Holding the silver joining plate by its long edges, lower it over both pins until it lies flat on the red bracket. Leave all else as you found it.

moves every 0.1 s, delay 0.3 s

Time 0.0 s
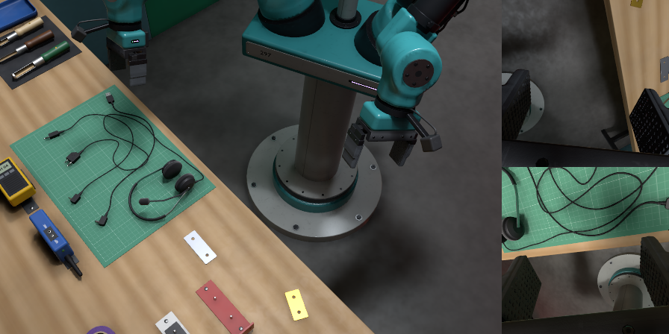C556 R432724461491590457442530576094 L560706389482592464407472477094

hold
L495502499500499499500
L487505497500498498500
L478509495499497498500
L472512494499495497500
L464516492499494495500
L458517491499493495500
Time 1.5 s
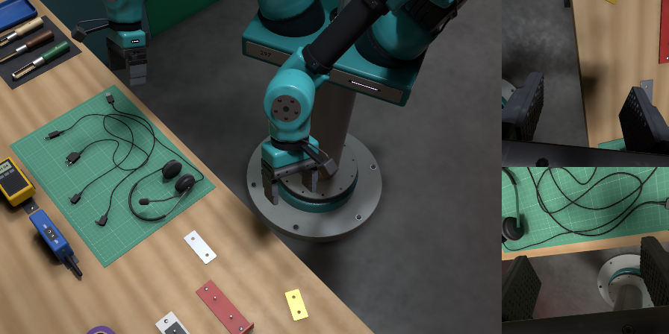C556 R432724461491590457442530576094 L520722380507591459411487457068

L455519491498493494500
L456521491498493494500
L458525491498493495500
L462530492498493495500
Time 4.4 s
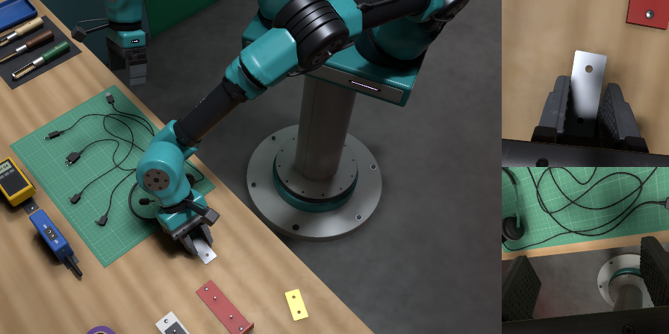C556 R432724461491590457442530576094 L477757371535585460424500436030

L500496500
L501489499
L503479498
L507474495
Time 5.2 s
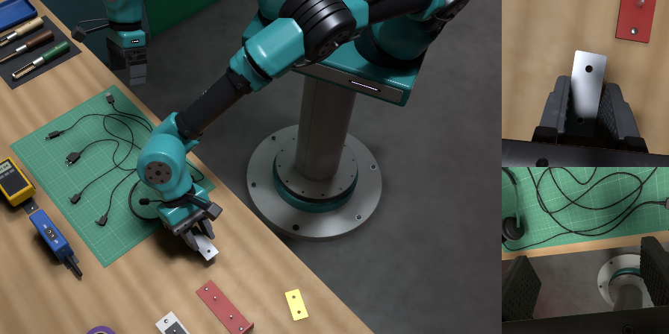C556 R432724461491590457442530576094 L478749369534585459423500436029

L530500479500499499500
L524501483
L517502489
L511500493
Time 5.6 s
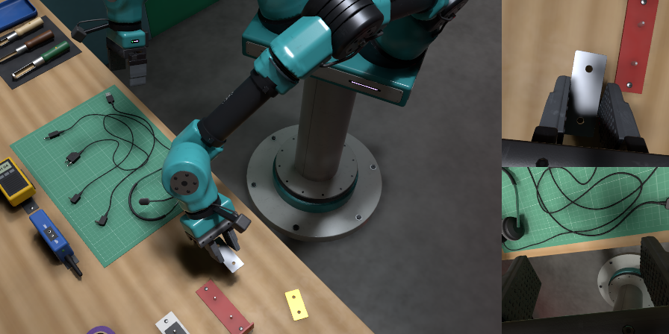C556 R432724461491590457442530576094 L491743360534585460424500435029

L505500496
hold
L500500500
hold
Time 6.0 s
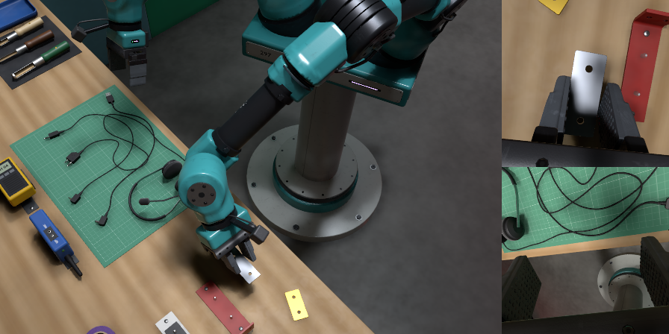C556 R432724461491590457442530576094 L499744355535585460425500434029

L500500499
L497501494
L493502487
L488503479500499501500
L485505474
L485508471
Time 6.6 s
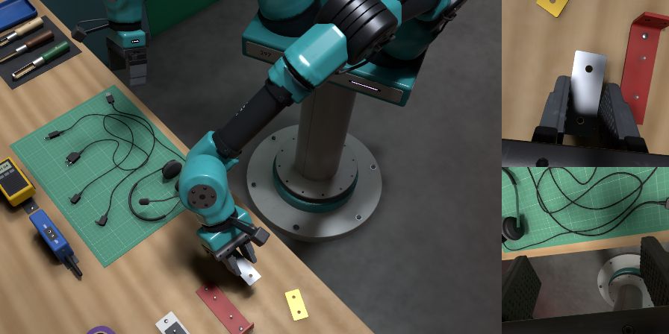C556 R432724461491590457442530576094 L499744353535585460425500434029

L486511473
L490514481
L494515490
L498512496
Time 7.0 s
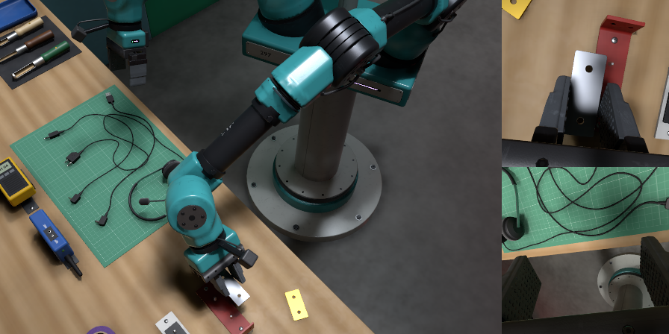C556 R432724461491590457442530576094 L493746342535585461425500434029

L499508499
hold
hold
hold
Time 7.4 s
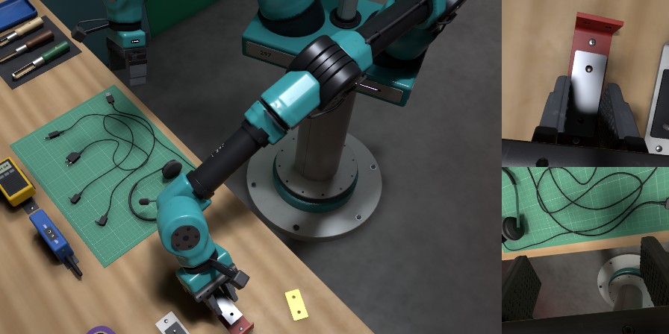C556 R432724461491590457442530576094 L490752337535585461425500434029

hold
L499501500
L499502500
hold
L500502500
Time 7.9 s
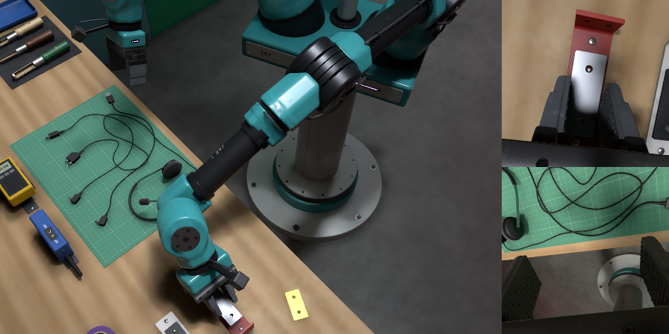C556 R432724461491590457442530576094 L490753337535585460425500434029

L500504500
L500505500
L500504500
L500504500
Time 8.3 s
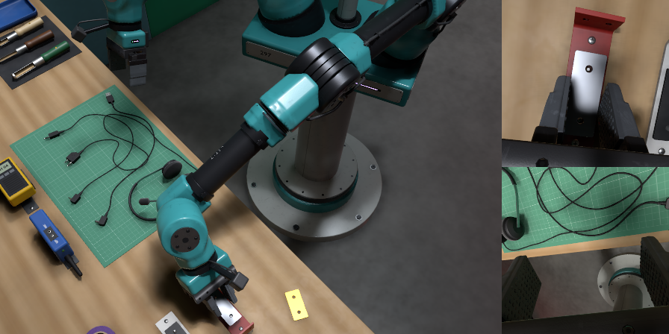C556 R432724461491590457442530576094 L490754337535585460425500434029

L500504500
L500504500
hold
hold
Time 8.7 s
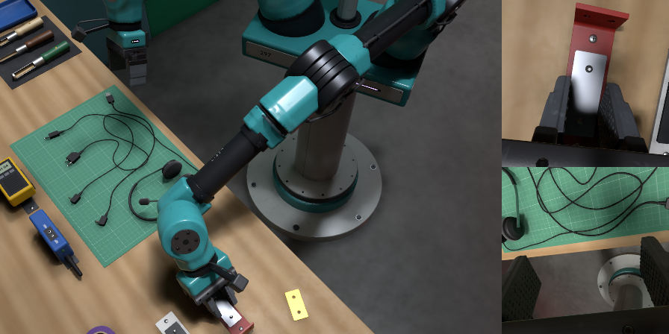C556 R432724461491590457442530576094 L490756337535585460425500434029

L500500500
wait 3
L500500500500500500515
hold
hold
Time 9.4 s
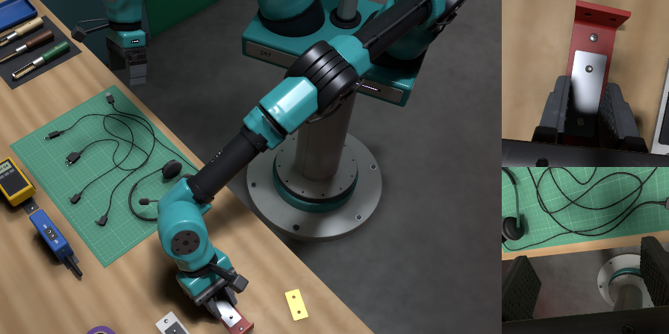C556 R432724461491590457442530576094 L490756337535585460425500434029

hold
L500498500
L500494500
L500488501500500500540
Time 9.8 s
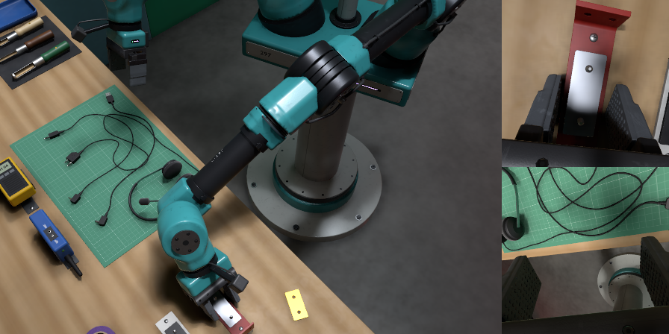C556 R432724461491590457442530576094 L490756337535585460425500434044

L499480502500500500540
L496472504500500500540
L492466508500500500540
L490466511
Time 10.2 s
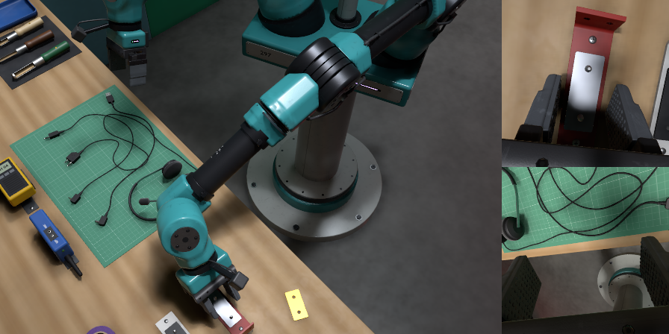C556 R432724461491590457442530576094 L490752337535585460425500434049

L490471511
L492479510
L495486507
L496491504
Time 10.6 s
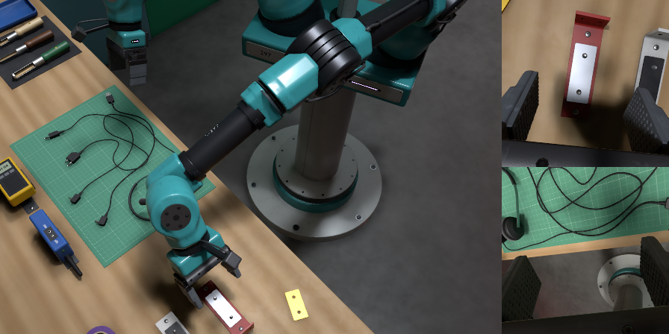C556 R432724461491590457442530576094 L486738341535585460425500434085

hold
hold
L501500500
hold
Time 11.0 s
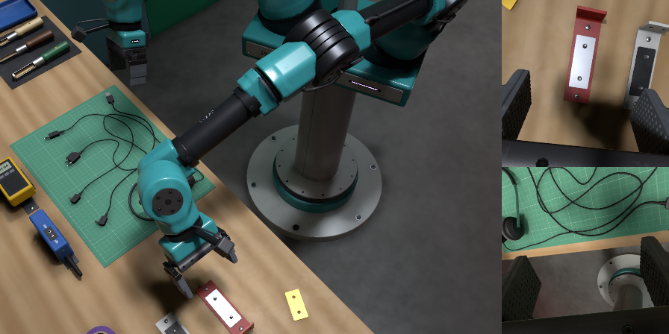C556 R432724461491590457442530576094 L484733344535585460425500434093

hold
hold
hold
hold
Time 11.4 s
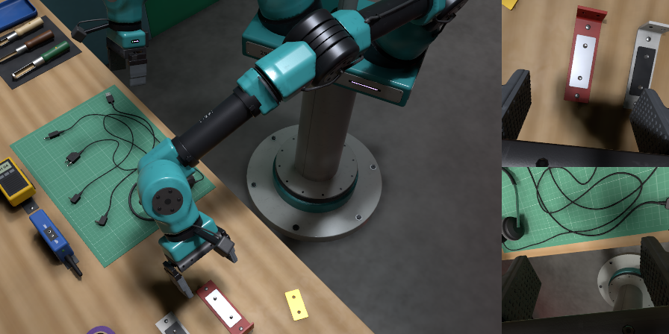C556 R432724461491590457442530576094 L484733344535585460425500434093

hold
hold
hold
hold
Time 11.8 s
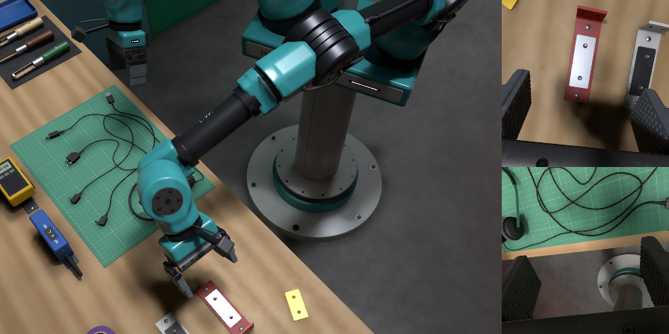C556 R432724461491590457442530576094 L484733344535585460425500434093

hold
hold
hold
hold
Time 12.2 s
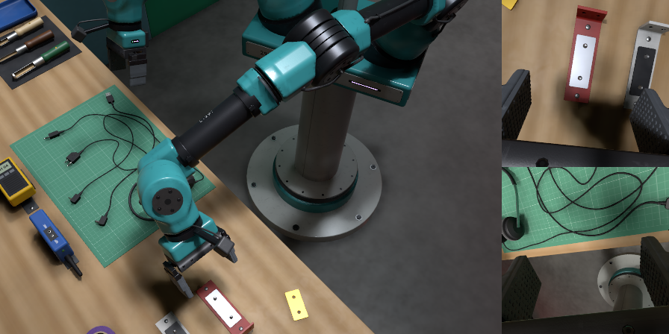C556 R432724461491590457442530576094 L484733344535585460425500434093

done
